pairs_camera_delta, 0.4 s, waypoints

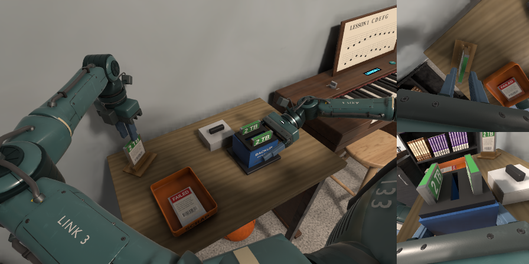R 182 45 688, -81 59 -3, -45 -58 68, 88. L -202 8 634, 8 72 69, 91 23 -34, 25. Base. Camera 553, -8 -73 -68

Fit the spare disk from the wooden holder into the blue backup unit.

R: position x=+0 y=+0 z=+0 rotation rx=+0.0 ry=+0.0 rz=+0.1 grip=-10 | L: position x=+5 y=+33 z=+28 rotation rx=+0.1 ry=+0.3 rz=+0.3 | base forward=+0 left=+0 turn_left=+0.0
